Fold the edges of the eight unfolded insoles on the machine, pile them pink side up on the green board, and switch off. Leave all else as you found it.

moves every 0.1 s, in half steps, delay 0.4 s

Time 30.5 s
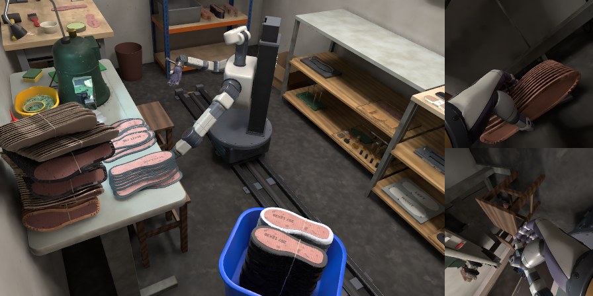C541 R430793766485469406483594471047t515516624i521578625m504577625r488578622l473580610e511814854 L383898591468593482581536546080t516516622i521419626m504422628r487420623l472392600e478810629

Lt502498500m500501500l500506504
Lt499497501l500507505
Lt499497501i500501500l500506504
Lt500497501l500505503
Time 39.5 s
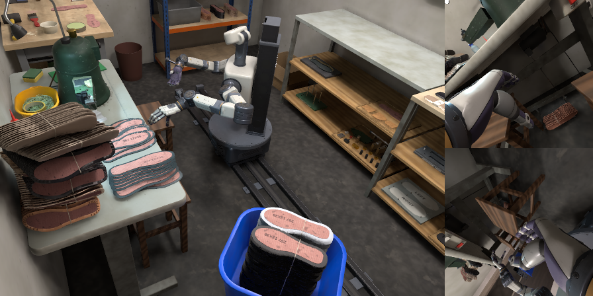C541 R430793766485469406483594471047t515516624i521578625m504577625r488578622l473580610e511814854 L433779625457587476576549542096t515510624i521397625m504396625r487396621l472398603e544745603

L491448514501500496500e432532493
L492460510501500496500e427542496
L493462508e430536501
L495464507501498498500e452508504
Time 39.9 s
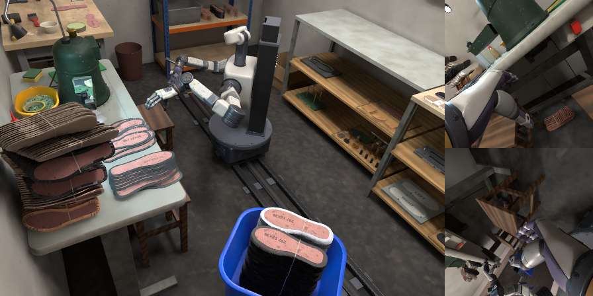C541 R430793766485469406483594471047t515516624i521578625m504577625r488578622l473580610e511814854 L430757631462590478578544544096t515510624i521397625m504396625r487396621l472398603e529749601

L495456509501498496500e490452509
L490432516504498495500
L486414523504500495500
L491436520
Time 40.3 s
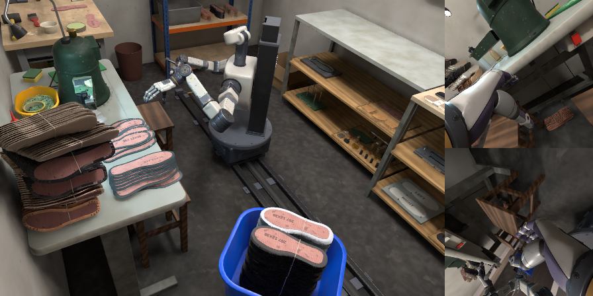C541 R430794766485469406483594471047t515516624i521578625m504577625r488578622l473580610e511814854 L428750632464591479579542545096t515510624i521397625m504396625r487396621l472398603e518755600

L495476509
hold
hold
hold
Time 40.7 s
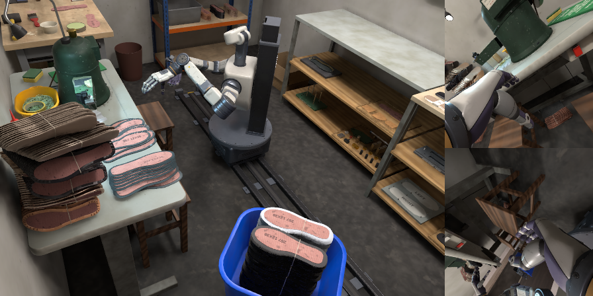C541 R430793766485469406483594471047t515516624i521578625m504577625r488578622l473580610e511814854 L427737635468593480580538547096t515510624i521397625m504396625r487396621l472398603e520738604

B499502501
B496506504
B491511509
B487516514
L501500498 B483522518
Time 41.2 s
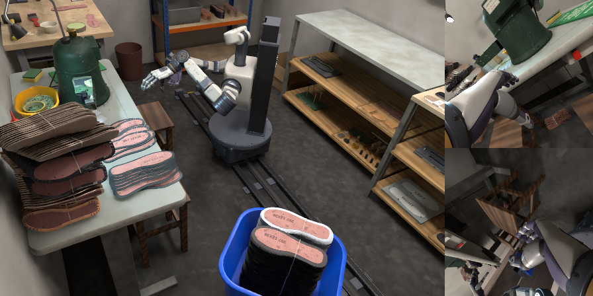C541 R430793766485469406483594471047t515516624i521578625m504577625r488578622l473580610e511814854 L426736636467593481580538546096t515510624i521397625m504396625r487396621l472398603e520734606

B478528522
B475533525
B472539529
B470543532
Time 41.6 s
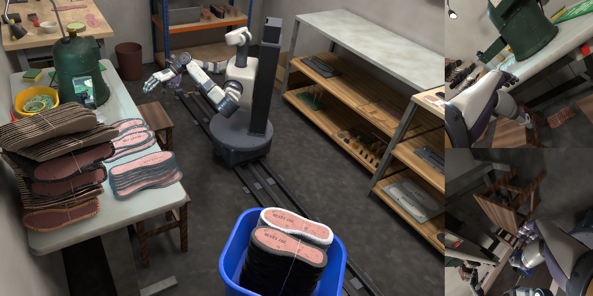C541 R432793757488469406484594471047t515516624i521578625m504577625r488578622l473580610e510814845 L432736626468593480579538549096t515510624i521397625m504396625r487396621l472398603e529734597

B468549536
B467553538
B466557540
B466561542
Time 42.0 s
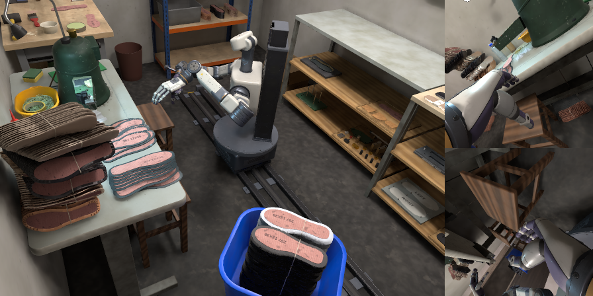C541 R439794731495469405487594469047t515516624i521578625m504577625r488578622l473580610e510814823 L449736600470593477575538555096t515510624i521397625m504396625r487396621l472398603e549734578

B467564543
B469567544
B471567544
B473567544
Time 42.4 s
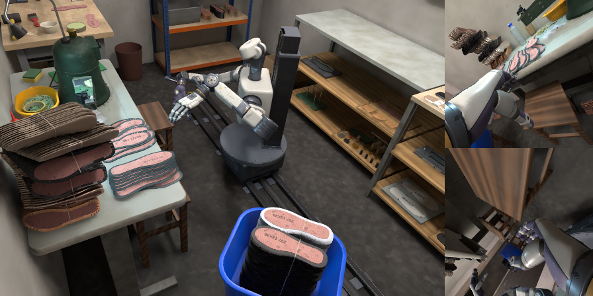C541 R450793692506469405490594468047t515516624i521578625m504577625r488578622l473580610e510814791 L476736564472592474568538563096t515510624i521397625m504396625r487396621l472398603e578734552

B475569544
B478568543
B481566542
B484564540
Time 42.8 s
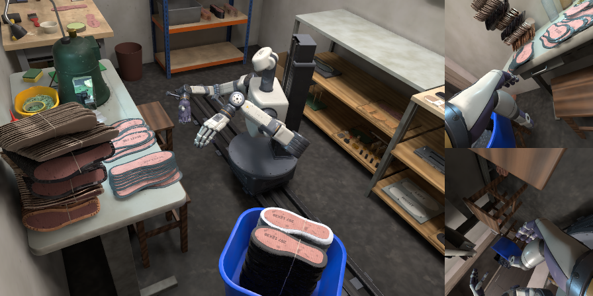C541 R464794653517469407494594467047t515516624i521578625m504577625r488578622l473580610e511814763 L504736529475593471560538570096t515510624i521397625m504396625r487396621l472398603e602734531

B487559536
B490555534
B492550531
B494544528
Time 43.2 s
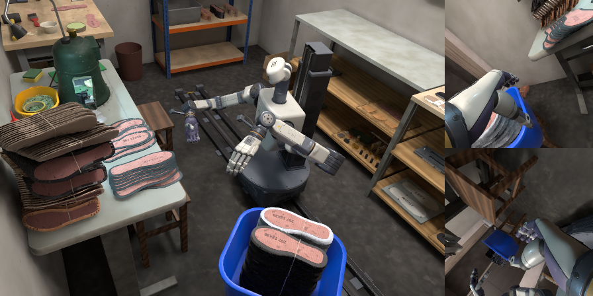C541 R483793605530469410499594467047t515516624i521578625m504577625r488578622l473580610e515814716 L541736487480593468549538578096t515510624i521397625m504396625r487396621l472398603e641734502

B495540525
B497533521
B498526516
B499519512
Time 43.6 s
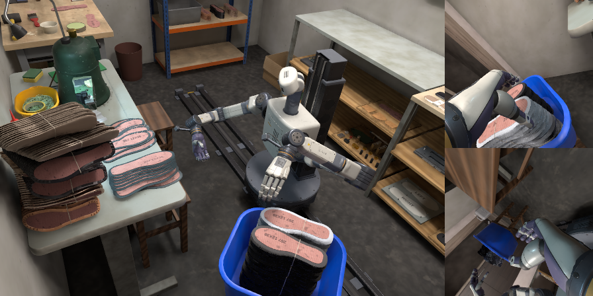C541 R496794575538469413502594467047t515516624i521578625m504577625r488578622l473580610e517814693 L563736463483593466543538582096t515510624i521397625m504396625r487396621l472398603e659734489

B500513508
hold
hold
hold
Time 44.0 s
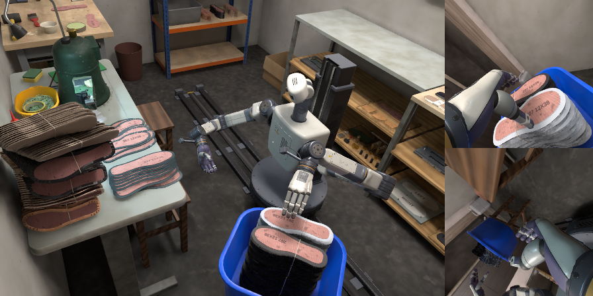C541 R507794553544469416504594467047t515516624i521578625m504578625r488578622l473580610e520814671 L582736446485593465537538585096t515510624i521397625m504396625r487396621l472398603e676734477

hold
hold
hold
L519530500500494500500
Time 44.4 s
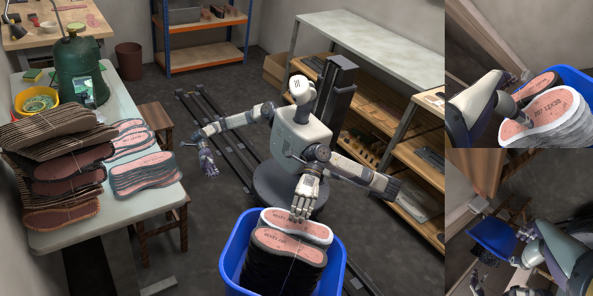C541 R508793550545469416504594467047t515516624i521578625m504577625r488578622l473580610e520814669 L584736444485593465536538585096t515510624i521397625m504396625r487396621l472398603e677734476

L534558501502488501500
L530572500502490501500
L516564501
L506558502e494564481
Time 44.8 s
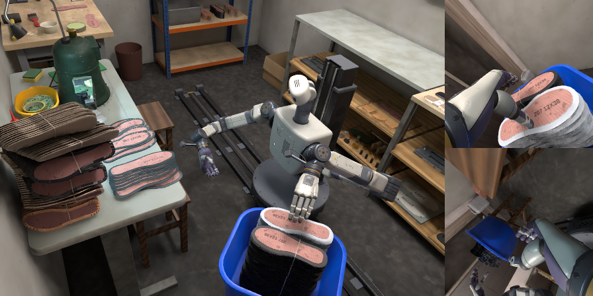C541 R508793550544469416504594467047t515516624i521578625m504577625r488578622l473580610e520814669 L585738444486592465535538586096t515510624i521397625m504396625r487396621l472398603e677736476

L502556501e505534498
L500552500
L500552500
L502534501
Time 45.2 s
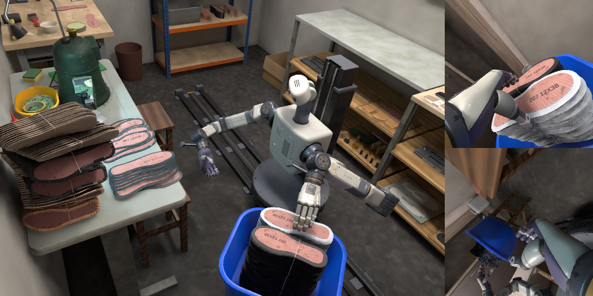C541 R508793550545469416504594467047t515516624i521578625m504577625r488578622l473580610e520814669 L589751444487593465531538587096t515510624i521397625m504396625r487396621l472398603e677753470

L502514501
Li500502501
hold
Li500504501
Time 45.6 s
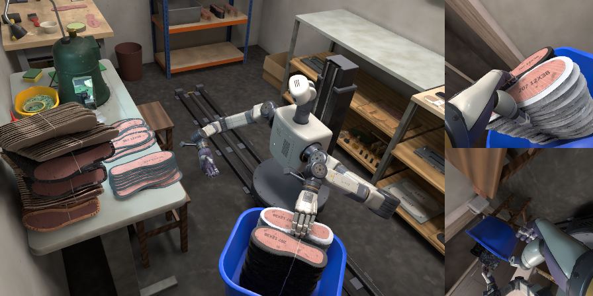C541 R508793550544469416504594467047t515516624i521578625m504577625r488578622l473580610e520814669 L589760444487593464531538587096t515510624i521396625m504396625r487396621l472398603e681753472

L498506499i500505502
Lt500494500i500501500m500505500r500506500l500501500
Li500499500
Lt500494500m500505500r500506500
Lt500494500i500499500m500505500r500506500l500498499
Lt500498500m500505500r500501500
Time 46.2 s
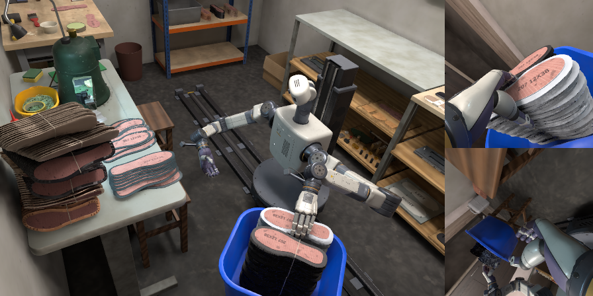C541 R508793550544469416504594467047t515516624i521578625m504577625r488578622l473580610e520814669 L589760444487592464531539587096t515509624i521394624m504396625r487396621l472398603e682752473

Lm500505500l500495497
Lm500505500
Lt500497501i500503501m500499500
Lt500484501i500509503m500502500r500503501
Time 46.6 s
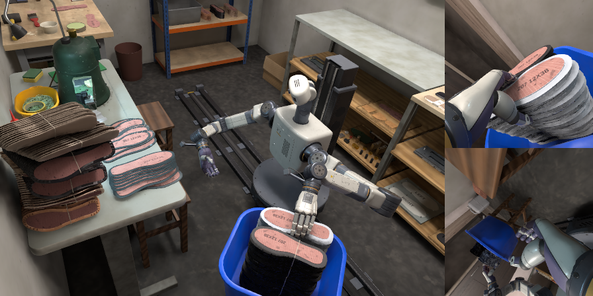C541 R508793550544469416504594467047t515516624i521578625m504577625r488578622l473580610e520814669 L589760444487592464531538587091t515503624i521392623m504403625r487403621l472398603e682752473

Lt501470500i499515504m500506500r500504501
Lt501478501i500511504m500505500
Lt501481501i500510503r500502500
Lm500503500
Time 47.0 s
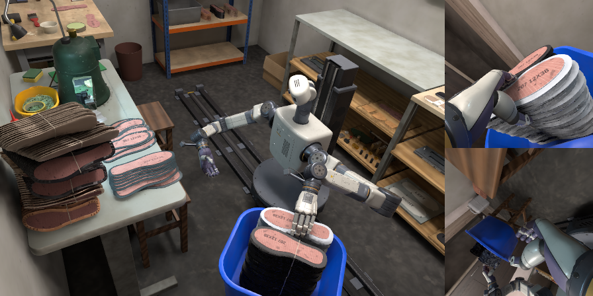C541 R508793550544469416504594467047t515516624i521578625m504577625r488578622l473580610e520814669 L589760444487592464531539587088t515502624i521392624m504406625r487403622l472393600e682752473

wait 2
L498480499e477510486
L498452499503498497500e470494483
L496428499503500499500t502481501i500506502r500502500e478460497
L491416501501502498500t502482500m500504500r500502500e494422517
L483406500498506499500t502482499m500506499e498402531
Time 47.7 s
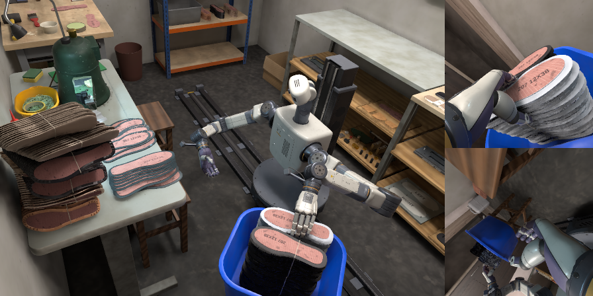C541 R508793550544469416504594467047t515516624i521578625m504577625r488578622l473580610e520814669 L589759444487593465531538587086t515502624i521395624m504407626r487404622l472393600e681753472

L474406502497508501500t502482499i500502500m500508499r500503500e493404533
L482434502499508502500t501482499i500504501m500510499r500503500e494440523
L493472502t500481499i500508502m500513499r500503500
Lt499480498i500508501m500514498r500503500
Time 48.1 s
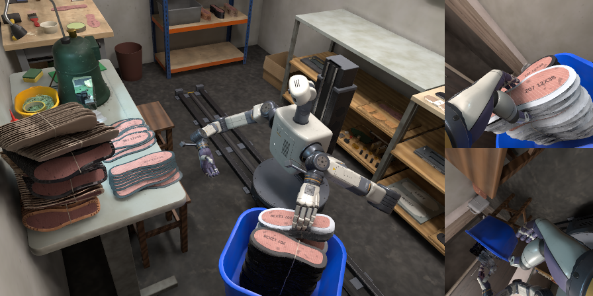C541 R508793550544469416504594467047t515516624i521578625m504577625r488578622l473580610e520814669 L588746444488593466532536588078t515496625i521400626m504407626r487405622l472393600e678746473

L500498500t499478498i500508501m501515498r500504500
Lt499477498i499505501
Lt499474497i499505500m501515498r501504500l500501501 B500498499
Lt499473497 B500494496
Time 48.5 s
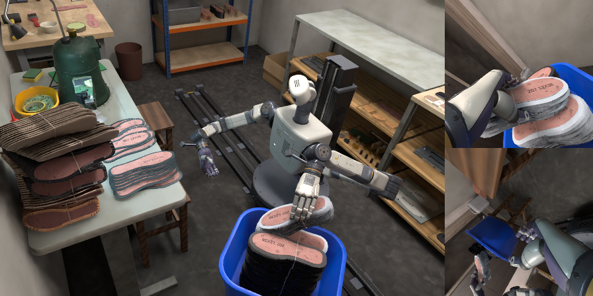C541 R508794550544469416504594467047t515516624i521578625m504577625r488578622l473580610e520814669 L585736444487593467536536586073t517494625i521406628m503407626r487407621l472393600e677733477

Lt499472496i499506500m501516498 B500487492
L499496502498498499500t499470495m501517498r500505501 B501479487
Lt499469495i500506500m502518498 B501472482
L499496504 B502466478
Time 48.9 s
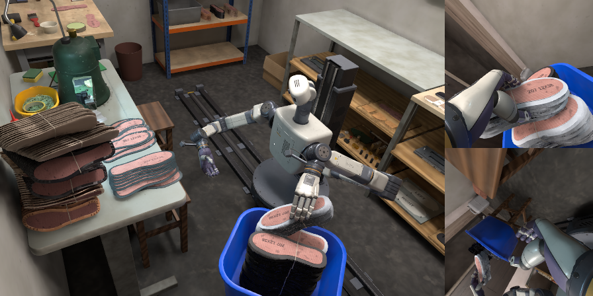C541 R508793552544469416504594467047t515516624i521578625m504577625r488578622l473580610e520814670 L584736445486593467536536586071t516493625i521408627m503407625r488408621l471394601e676733478

Lt498467495i499507501m502519498l500501500 B503460475
B504454471
B506449468
B508443464
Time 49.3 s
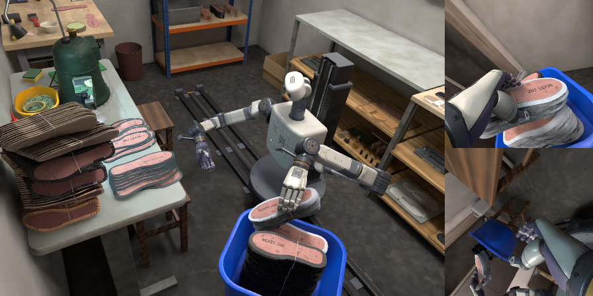C541 R501794564541469414503594467047t515516624i521578625m504577625r488578622l473580610e519814680 L573736455486593467539536585070t517493625i521409627m503407626r487408622l472394601e669732483

B509439462
B511435460
B515433458
B518431456
